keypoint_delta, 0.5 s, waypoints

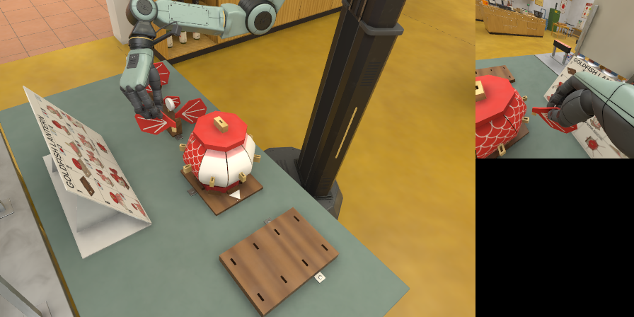R -189 592 718, 31 94 -16, -37 -3 -93, 0, tips 20 48 148, 31 66 150, 8 67 149, -13 51 68. Base. Camera 1584, 4 73 68, 100 -6 0

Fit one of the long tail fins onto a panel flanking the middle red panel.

R514537473501500518510500516t501514495i498493498m499494497r500500500
